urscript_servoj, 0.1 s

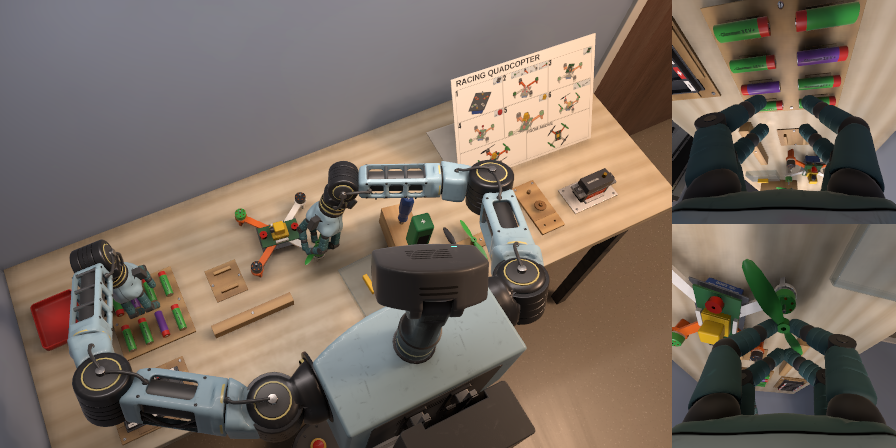R joints 71 30 -86 93 -93 69 44, 456 -10 95, -7 36 -93, -96 -27 -3, 8, tips 19 -12 130, 19 12 131, -19 5 130, -19 -6 130. L joints 91 64 -109 77 -71 73 0, 497 385 98, -5 -23 -97, 99 -14 -2, 36, tips 18 26 131, 19 -26 131, -19 -26 131, -19 26 131. Torso joints 725. Base. Camera -175 285 1477, 42 -23 -88, -44 -90 3
servoj([1.2362, 0.5212, -1.4952, 1.6253, -1.6234, 1.2054, 0.7712]) # right
rq_move(238) # right
set_thumb([0.019, -0.012, 0.130]) # right
set_index([0.019, 0.012, 0.131]) # right
set_middle([-0.019, 0.005, 0.130]) # right
set_ring([-0.019, -0.006, 0.130]) # right
servoj([1.5822, 1.1088, -1.9043, 1.3369, -1.2364, 1.2682, 0.0027]) # left
rq_move(174) # left
set_thumb([0.018, 0.026, 0.131]) # left
set_index([0.019, -0.026, 0.131]) # left
set_middle([-0.019, -0.026, 0.131]) # left
set_ring([-0.019, 0.026, 0.131]) # left
set_torso([0.725])
set_base([0.000, 0.000, 0.0000])

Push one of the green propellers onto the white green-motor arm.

servoj([1.2188, 0.5197, -1.5037, 1.6081, -1.6330, 1.1881, 0.7544]) # right
rq_move(255) # right
set_thumb([0.019, -0.003, 0.127]) # right
set_index([0.019, -0.005, 0.123]) # right
set_middle([-0.019, -0.008, 0.124]) # right
set_ring([-0.019, 0.008, 0.123]) # right
set_thumb([0.018, 0.026, 0.130]) # left
set_ring([-0.019, 0.025, 0.131]) # left
set_base([0.000, 0.000, -0.0001])
